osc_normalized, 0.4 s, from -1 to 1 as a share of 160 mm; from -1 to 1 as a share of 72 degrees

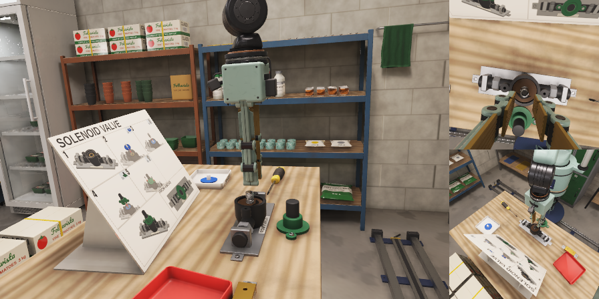R 662 246 135, -1 0 -100, 1 -100 0, 36. Camera 520 949 362, 27 -93 -23, -96 -27 -6

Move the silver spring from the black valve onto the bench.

[0.045, 0.001, 0.006, 0.000, 0.000, 0.000, 0.59]
